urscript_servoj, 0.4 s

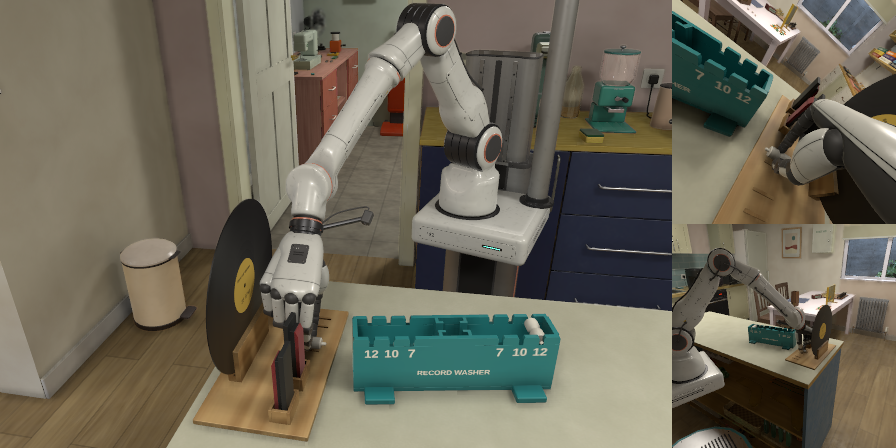R joints 18 29 105 56 29 -98, 693 -100 875, 4 1 -100, 95 31 4, 2, tips 21 49 177, 22 83 178, 9 62 102, -14 57 90, -30 56 82. Torso joints 511. Base. Camera 1361 368 1491, -78 -47 -43, -51 86 -2
servoj([0.3178, 0.5127, 1.8369, 0.9838, 0.5015, -1.7134])
rq_move(252)
set_thumb([0.021, 0.049, 0.177])
set_index([0.022, 0.083, 0.178])
set_middle([0.009, 0.062, 0.102])
set_ring([-0.014, 0.057, 0.090])
set_little([-0.030, 0.056, 0.082])
set_torso([0.511])
set_base([0.000, 0.000, 0.0000])

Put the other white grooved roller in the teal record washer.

servoj([0.3190, 0.4900, 1.7941, 0.8094, 0.5855, -1.6251])
rq_move(255)
set_thumb([0.022, 0.055, 0.176])
set_index([0.023, 0.077, 0.176])
set_middle([0.009, 0.062, 0.095])
set_ring([-0.014, 0.058, 0.084])
set_little([-0.030, 0.057, 0.077])
